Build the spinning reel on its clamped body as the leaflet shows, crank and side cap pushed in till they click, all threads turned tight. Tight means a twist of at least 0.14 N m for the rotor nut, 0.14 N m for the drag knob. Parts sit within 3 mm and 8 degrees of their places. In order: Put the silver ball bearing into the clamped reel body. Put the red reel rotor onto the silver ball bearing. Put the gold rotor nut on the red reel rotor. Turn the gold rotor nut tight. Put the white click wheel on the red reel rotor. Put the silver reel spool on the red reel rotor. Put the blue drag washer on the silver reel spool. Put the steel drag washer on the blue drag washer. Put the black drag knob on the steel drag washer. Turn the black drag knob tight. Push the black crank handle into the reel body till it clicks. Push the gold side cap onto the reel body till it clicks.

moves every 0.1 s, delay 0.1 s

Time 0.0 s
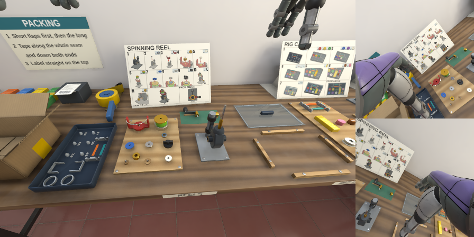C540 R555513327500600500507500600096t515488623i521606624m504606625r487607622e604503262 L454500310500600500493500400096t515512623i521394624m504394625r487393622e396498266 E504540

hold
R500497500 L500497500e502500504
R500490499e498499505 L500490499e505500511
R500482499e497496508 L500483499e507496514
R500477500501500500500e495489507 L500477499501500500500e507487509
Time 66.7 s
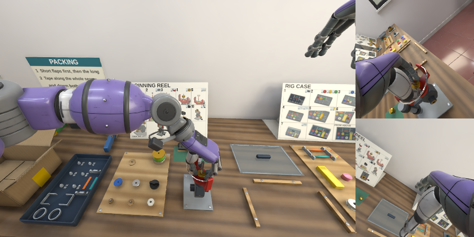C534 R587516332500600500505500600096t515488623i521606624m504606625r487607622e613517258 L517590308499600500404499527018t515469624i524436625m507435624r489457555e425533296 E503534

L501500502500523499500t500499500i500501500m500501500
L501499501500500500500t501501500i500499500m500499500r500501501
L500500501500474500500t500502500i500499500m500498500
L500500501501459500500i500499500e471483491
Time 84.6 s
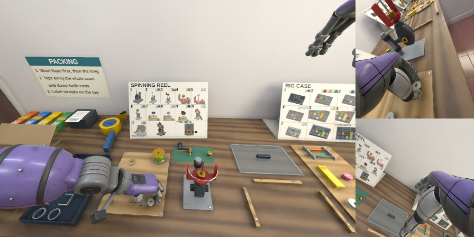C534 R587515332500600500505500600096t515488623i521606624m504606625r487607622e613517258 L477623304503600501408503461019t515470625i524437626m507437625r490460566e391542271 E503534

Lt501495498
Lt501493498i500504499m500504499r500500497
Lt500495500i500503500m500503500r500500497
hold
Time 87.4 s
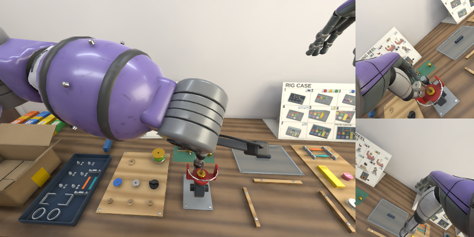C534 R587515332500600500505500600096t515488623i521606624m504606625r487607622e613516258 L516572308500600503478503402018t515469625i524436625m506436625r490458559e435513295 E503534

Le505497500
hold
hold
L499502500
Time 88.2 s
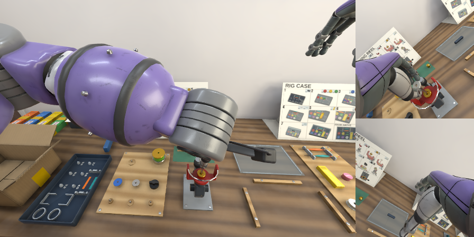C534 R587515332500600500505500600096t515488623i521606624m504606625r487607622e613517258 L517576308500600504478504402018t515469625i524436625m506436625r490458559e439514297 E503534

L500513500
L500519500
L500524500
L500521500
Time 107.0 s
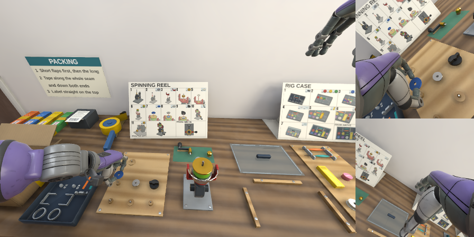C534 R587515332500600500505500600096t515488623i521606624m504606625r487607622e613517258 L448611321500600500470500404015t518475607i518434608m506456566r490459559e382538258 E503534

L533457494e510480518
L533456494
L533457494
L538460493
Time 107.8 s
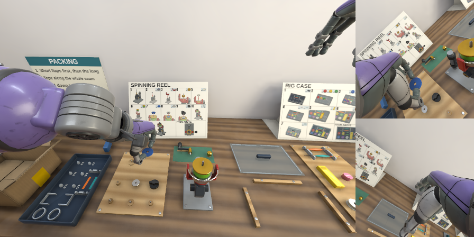C534 R587515332500600500505500600096t515488623i521606624m504606625r487607622e613516258 L481577315500600500470500404015t518475607i518434608m506456566r490459559e399519278 E503534

L554498491e552489531
L554501491e555492527
L551502491e553497522
L541503493e543500515
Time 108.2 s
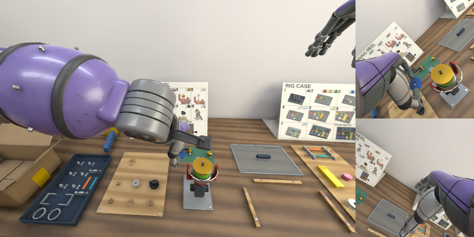C534 R587516332500600500505500600096t515488623i521606624m504606625r487607622e613517258 L504575311499600500470499404015t518475607i518434608m506456566r490459559e422514291 E503534

L529504495e530501509
L514502497e514501504
Le502500501
hold
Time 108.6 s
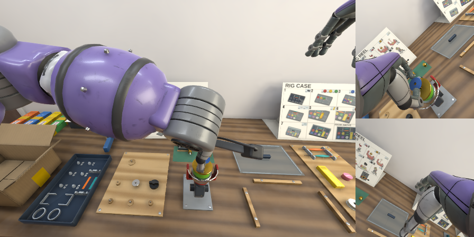C534 R587516332500600500505500600096t515488623i521606624m504606625r487607622e613517258 L517576309500600500470500404015t518475607i518434608m506456566r490459559e436514296 E503534

hold
L499504501
L499507501500501500500
L499509500
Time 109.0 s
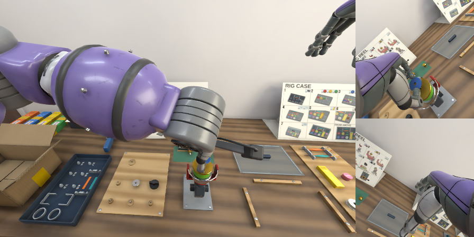C534 R587516332500600500505500600096t515488623i521606624m504606625r487607622e613517258 L517577309500600500470500405015t518475607i518434608m506456566r490459559e436514296 E503534

L499509500
L500509500t498498498i500505499
L500509500i500504499
Lt499499500i500501500
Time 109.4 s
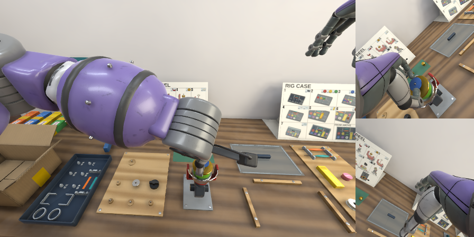C534 R587516332500600500505500600096t515488623i521606624m504606625r487607622e613517258 L517581309500600500470500405015t518475607i518434608m506456566r490459559e436517297 E503534

Lt501501500i501500499
L500500501t500502500i500499499
Lt500503500i500498500
Lt500503500i500496500
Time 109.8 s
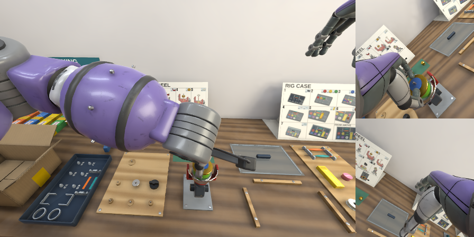C534 R587516332500600500505500600096t515488623i521606624m504606625r487607622e613517258 L517582309500600500470500405016t517476607i518433608m506456566r490459559e436517297 E503534

Lt499506500i499492500m500500503r500501503
Lt499504500m500500505r500501505
Lm500500506r500501505
Lm500500505r500500504
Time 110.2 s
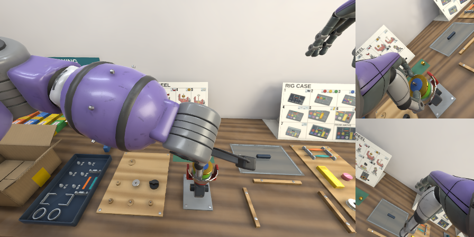C534 R587516332500600500505500600096t515488623i521606624m504606625r487607622e613517258 L517582309500600500470500405025t516481607i517426608m506456569r490460561e436517297 E503534

hold
Lm500500502r500500502
hold
hold
L500489500
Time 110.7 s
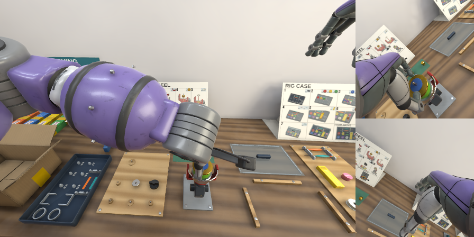C534 R587516332500600500505500600096t515488623i521606624m504606625r487607622e613517258 L517582309500600500470500405026t516482607i517425608m506456574r490460566e436517297 E503534

L497478500e494486495
L483476503e480484490
L467481507e463491486
L453492511e449500481
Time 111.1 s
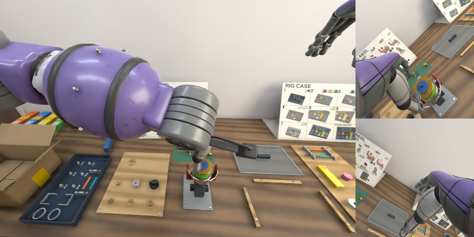C534 R587516332500600500505500600096t515488623i521606624m504606625r487607622e613517258 L514575309500600500469500405026t516482607i517425608m506456574r490460566e431513295 E503534

L445505512i500501500
L445520512t500499500
L450530511
L456538510e462526477
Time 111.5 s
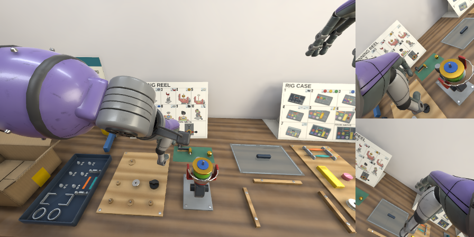C534 R587515332500600500505500600096t515488623i521606624m504606625r487607622e613517258 L492576314500600500469500405026t516482607i517425608m506456574r490460566e409517285 E503534

L460543509e469525477
L461546508e475527478
L461547509e478526478
L464546508e482521480
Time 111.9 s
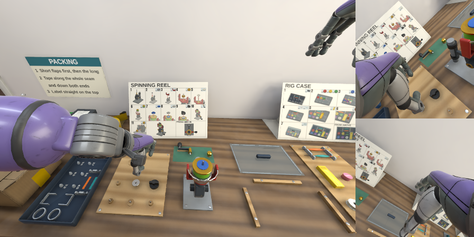C534 R587516332500600500505500600096t515488623i521606624m504606625r487607622e613517258 L473595318500600499469499405025t516481607i517426608m506456574r490460566e394529275 E503534

L469544507
L481535504
L492526502
L498513501
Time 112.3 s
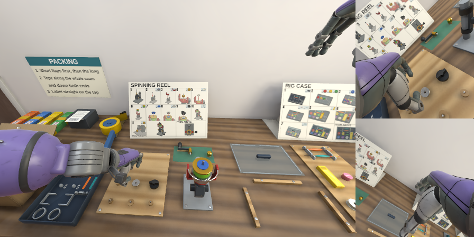C534 R587515332500600500505500600096t515488623i521606624m504606625r487607622e613517258 L461613321500600499469499405025t516481607i517426608m506456574r490460566e389538268 E503534

L500504500
hold
hold
L501508500
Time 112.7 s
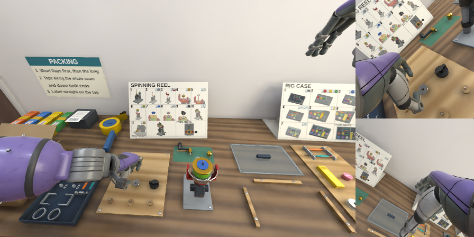C534 R587515332500600500505500600096t515488623i521606624m504606625r487607622e613517258 L460617321500600500469500405025t516481607i517426608m506456574r490460566e389539268 E503534

L501516501501499500500
L501519500
L500519500
L500515500e504505504
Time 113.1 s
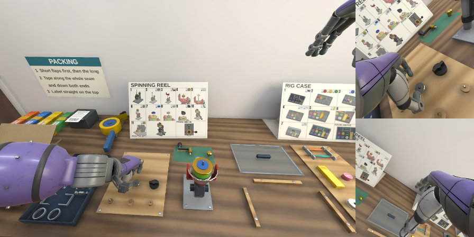C534 R587515332500600500505500600096t515488623i521606624m504606625r487607622e613517258 L460622321500600500470500405025t516481607i517426608m506456574r490460566e390543269 E503534

L500510500
hold
hold
L500500500
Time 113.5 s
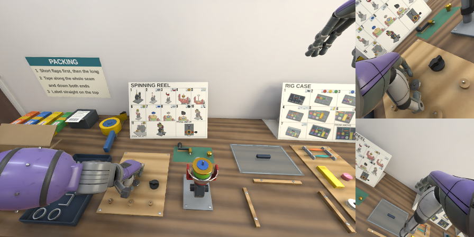C534 R587516332500600500505500600096t515488623i521606624m504606625r487607622e613517258 L460627322500600500470500405025t516481607i517426608m506456574r490460566e391544271 E503534

Lt501495500i501506500
Lt501490499i501511500
Lt501489499i501511500
Li501505500
Lt500501500i500500499
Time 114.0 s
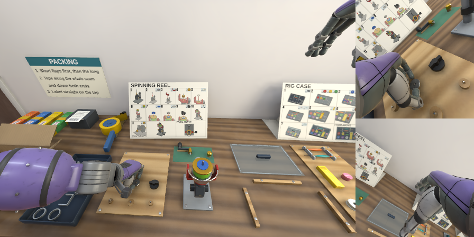C534 R587516332500600500505500600096t515488623i521606624m504606625r487607622e613517258 L460627322500600500470500404013t517474607i517435608m506456574r490460566e391545271 E503534

Lt500502499i500502498m500500498r500500498
Lm500500497r500500497
Lt500500499i500504499m500500497
Lm500500497r500500497
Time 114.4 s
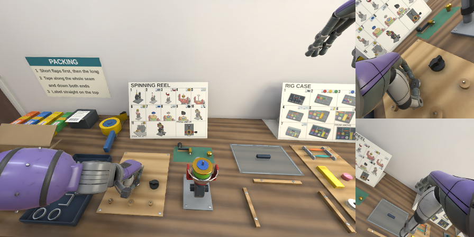C534 R587516332500600500505500600096t515488623i521606624m504606625r487607622e613517258 L460627322500600501470501405014t517475606i518436607m506456572r490460564e391544271 E503534

Lt500498499m500500497r500500497
Li500503500m500500497
L500497500t500499500r500499498
L500490500
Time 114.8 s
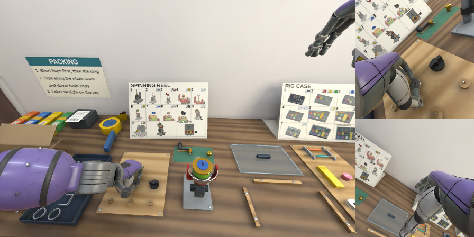C534 R587516332500600500505500600096t515488623i521606624m504606625r487607622e613517258 L460627322500600500470500405013t517475606i518436608m506456568r490460561e391544271 E503534

L503479499
L508469498
L514462497e502483504
L521456495e506478509
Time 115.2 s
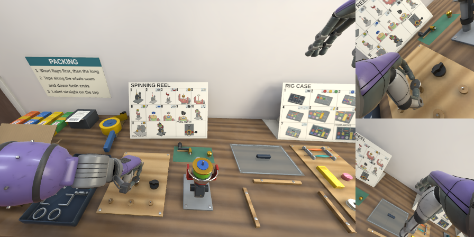C534 R587516332500600500505500600096t515488623i521606624m504606625r487607622e613517258 L462619321500600501470501405013t517475607i518437608m506456568r490459560e390541270 E503534

L526454494e510476513
L528452494
L527453494
L528452494
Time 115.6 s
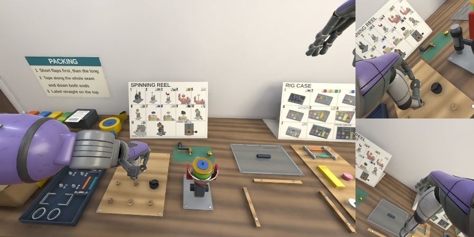C534 R587515332500600500505500600096t515488623i521606624m504606625r487607622e613516258 L472598319500600501470501404013t517475607i518437608m506456568r490459560e394531274 E503534

Re500499500 L530456493t500498499i501503498e522473516
L536462492t500497499i501505498m500500499e530473520
L542472491e537476523
L549484490r500499499e545481526
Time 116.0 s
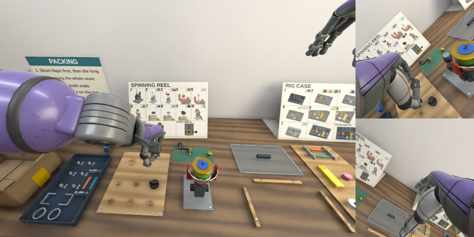C534 R587516332500600500505500600096t515488623i521606624m504606625r487607622e613517258 L486580316500600501470501404013t518474607i518437608m506456568r490459560e404520282 E503534

L552494490
L551499490
L545503490
L533504492e536497510
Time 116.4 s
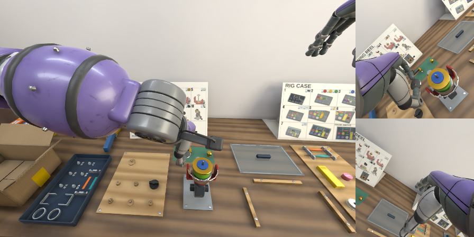C534 R587515332500600500505500600096t515488623i521606624m504606625r487607622e613516258 L510575311500600500470500405013t518474608i518437608m506456567r490458559e430515295 E503534

L519503496e521499505
L508501499e508500502
hold
hold
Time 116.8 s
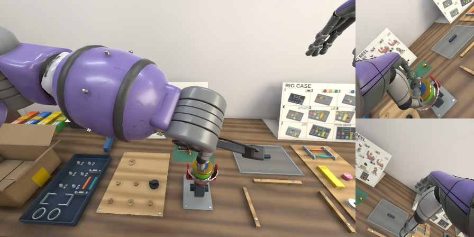C534 R587515332500600500505500600096t515488623i521606624m504606625r487607622e613516258 L517576309500600500470500404013t518474608i518437608m506456567r490458559e436514296 E503534

hold
L500503499
L500507499501501500500
L499508499
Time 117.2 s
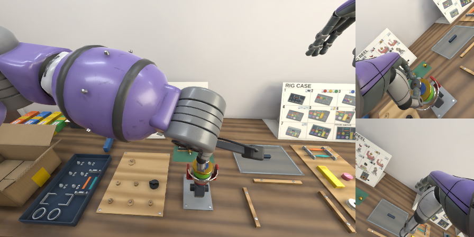C534 R587515332500600500505500600096t515488623i521606624m504606625r487607622e613516258 L517577309500600501470500404013t518474608i518437608m506456567r490458559e436514296 E503534

L499508500
L500508500
L500507500t499498498i501504498
Lt499499499i500501499
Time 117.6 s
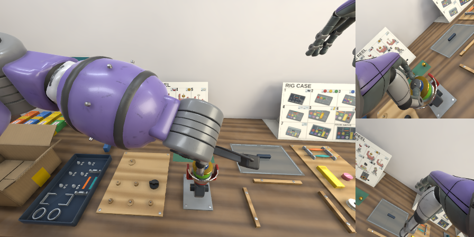C534 R587515332500600500505500600096t515488623i521606624m504606625r487607622e613516258 L517580309500600501470501405013t518474608i518437608m506456567r490458559e436516297 E503534

L500501500t500501500i500499500
Lt500502500i500499500
Lt500503500i500498500
Lt499505500i499493500m500500503r500501502
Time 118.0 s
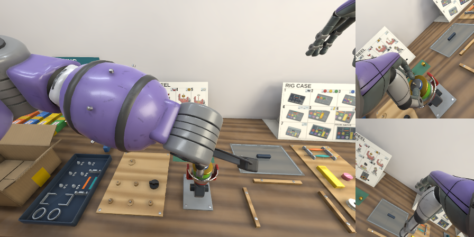C534 R587515332500600500505500600096t515488623i521606624m504606625r487607622e613516258 L517581309500600501470501405014t517475607i518436608m506456567r490458559e436517297 E503534

Lt499506500i499491500m500500505r500501504
Lt499503499m500500506r500501505
Lr500501505
hold
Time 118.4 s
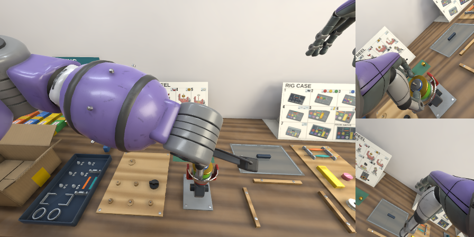C534 R587515332500600500505500600096t515488623i521606624m504606625r487607622e613516258 L517581309500600501470501405024t516481607i517427608m506457571r490459562e436517297 E503534

L500498500m500500501
L500489500m500500501
L500479500
L500476500
